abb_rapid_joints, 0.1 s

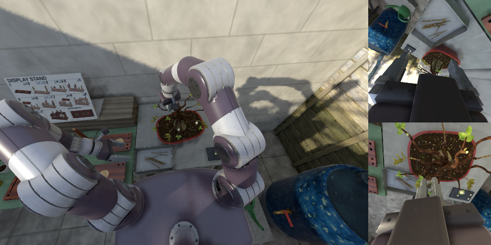R joints -23 28 15 84 0 46 0, 495 -7 313, 10 4 -99, 39 -92 1, 12. L joints 42 17 41 106 -137 -51 -142, 311 255 226, 8 -64 -77, 89 39 -23, 94. Torso joints 799. Base. Camera 12 -9 882, 55 -8 -83, -15 -99 0
T_ROB_R: MoveAbsJ [-22.8,28.1,15.4,84.2,-0.5,45.8,0.2], vmax, fine, tool0;
T_ROB_R: g_MoveTo 12.2;
T_ROB_L: MoveAbsJ [41.8,17.4,40.7,105.6,-136.7,-50.6,-141.8], vmax, fine, tool0;
T_ROB_L: g_MoveTo 93.9;
Set_torso [798.8];
Set_base [0.0,0.0,0.0];

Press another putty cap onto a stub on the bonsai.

T_ROB_R: MoveAbsJ [-22.8,28.5,16.5,85.0,-0.5,43.5,0.3], vmax, fine, tool0;
T_ROB_R: g_MoveTo 0.0;
T_ROB_L: g_MoveTo 94.0;
